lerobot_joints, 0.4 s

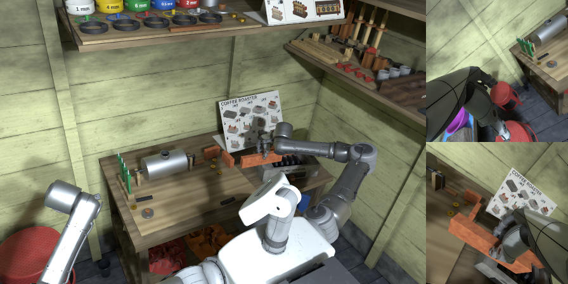R joints 70 87 -75 111 63 -56 61, 667 -445 175, 0 0 -100, 99 -16 0, 20, tips 16 33 134, 26 68 135, 7 68 136, -11 46 60. L joints 10 86 26 129 85 -92 39, 484 469 321, 0 0 -100, -100 0 0, 104, tips 9 10 133, 25 -112 135, 7 -113 135, -11 -113 131. Torso joints 650. Base. Camera -382 492 1202, 70 -43 -58, -48 -88 7
{"right_j1.pos": 69.9, "right_j2.pos": 87.4, "right_j3.pos": -74.5, "right_j4.pos": 111.3, "right_j5.pos": 63.1, "right_j6.pos": -55.9, "right_j7.pos": 61.2, "right_grip.pos": 19, "right_thumb_x.pos": 15.6, "right_thumb_y.pos": 32.6, "right_thumb_z.pos": 134.2, "right_index_x.pos": 25.5, "right_index_y.pos": 68.5, "right_index_z.pos": 135.4, "right_middle_x.pos": 6.8, "right_middle_y.pos": 68.3, "right_middle_z.pos": 135.5, "right_ring_x.pos": -10.9, "right_ring_y.pos": 46.3, "right_ring_z.pos": 60.2, "left_j1.pos": 9.8, "left_j2.pos": 85.8, "left_j3.pos": 25.9, "left_j4.pos": 128.9, "left_j5.pos": 84.7, "left_j6.pos": -91.8, "left_j7.pos": 39.4, "left_grip.pos": 100, "left_thumb_x.pos": 8.8, "left_thumb_y.pos": 9.9, "left_thumb_z.pos": 133.1, "left_index_x.pos": 24.9, "left_index_y.pos": -112.5, "left_index_z.pos": 134.8, "left_middle_x.pos": 6.5, "left_middle_y.pos": -112.5, "left_middle_z.pos": 135.3, "left_ring_x.pos": -11.3, "left_ring_y.pos": -113.2, "left_ring_z.pos": 131.3, "t1.pos": 649.7, "forward.pos": 0.0, "left.pos": 0.0, "turn_left.pos": 0.0}

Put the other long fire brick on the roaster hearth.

{"right_j1.pos": 65.9, "right_j2.pos": 94.2, "right_j3.pos": -73.8, "right_j4.pos": 105.4, "right_j5.pos": 69.1, "right_j6.pos": -49.9, "right_j7.pos": 51.7, "right_grip.pos": 5, "right_thumb_x.pos": 17.9, "right_thumb_y.pos": 55.8, "right_thumb_z.pos": 126.3, "right_index_x.pos": 24.2, "right_index_y.pos": 58.0, "right_index_z.pos": 132.0, "right_middle_x.pos": 6.2, "right_middle_y.pos": 56.8, "right_middle_z.pos": 130.9, "right_ring_x.pos": -10.9, "right_ring_y.pos": 45.7, "right_ring_z.pos": 60.5, "left_j1.pos": 9.8, "left_j2.pos": 85.8, "left_j3.pos": 26.0, "left_j4.pos": 128.9, "left_j5.pos": 84.7, "left_j6.pos": -91.8, "left_j7.pos": 39.4, "left_grip.pos": 100, "left_thumb_x.pos": 8.8, "left_thumb_y.pos": 9.9, "left_thumb_z.pos": 133.1, "left_index_x.pos": 24.9, "left_index_y.pos": -112.5, "left_index_z.pos": 134.8, "left_middle_x.pos": 6.5, "left_middle_y.pos": -112.5, "left_middle_z.pos": 135.3, "left_ring_x.pos": -11.3, "left_ring_y.pos": -113.2, "left_ring_z.pos": 131.3, "t1.pos": 649.8, "forward.pos": -0.1, "left.pos": 0.0, "turn_left.pos": 0.0}
